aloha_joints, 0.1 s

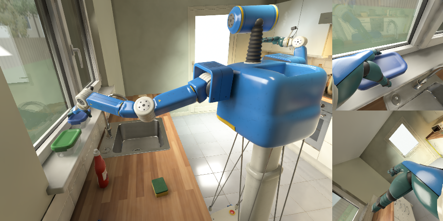R joints 6 54 63 122 94 -74 84, 408 -423 665, 55 84 1, 84 -55 0, 96, tips 15 -12 123, 21 106 124, 4 106 125. L joints 6 71 32 47 71 -60 35, 464 823 322, 59 -33 -74, -32 -94 16, 93, tips -1 -29 125, 23 -137 101, 4 -137 105. Torso joints 839. Base. Camera -629 694 737, 87 -30 -39, -35 -94 -5
[0.112, 1.246, 0.552, 0.817, 1.242, -1.048, 0.614, 0.97, -0.001, -0.029, 0.125, 0.023, -0.137, 0.101, 0.004, -0.137, 0.105, 0.103, 0.945, 1.102, 2.129, 1.633, -1.287, 1.471, 1.00, 0.015, -0.012, 0.123, 0.021, 0.106, 0.124, 0.004, 0.106, 0.125, 0.839, 0.000, 0.000, 0.000]

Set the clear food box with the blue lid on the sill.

[0.112, 1.245, 0.552, 0.816, 1.241, -1.046, 0.612, 0.81, 0.002, -0.046, 0.123, 0.022, -0.129, 0.107, 0.004, -0.130, 0.108, 0.103, 0.945, 1.103, 2.128, 1.634, -1.288, 1.470, 1.00, 0.015, -0.012, 0.123, 0.021, 0.106, 0.124, 0.004, 0.106, 0.125, 0.839, 0.000, 0.000, 0.000]
